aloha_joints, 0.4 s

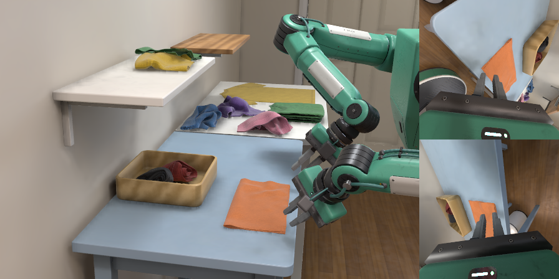R joints 103 -17 -110 114 -120 92 46, 392 162 854, 67 1 -74, -74 1 -67, 15. L joints 107 114 -119 131 97 -45 59, 395 426 849, 51 -45 -73, 55 -49 68, 17. Torso joints 536. Base. Camera 376 1408 1328, 19 -93 -31, -98 -21 1
[1.861, 1.981, -2.078, 2.285, 1.689, -0.787, 1.022, 0.16, 1.793, -0.296, -1.918, 1.987, -2.100, 1.612, 0.802, 0.14, 0.536, 0.000, 0.000, 0.000]

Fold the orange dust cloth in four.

[1.858, 1.950, -2.049, 2.278, 1.695, -0.841, 1.002, 0.19, 1.807, -0.254, -1.894, 2.024, -2.074, 1.603, 0.777, 0.18, 0.536, 0.000, 0.000, 0.000]
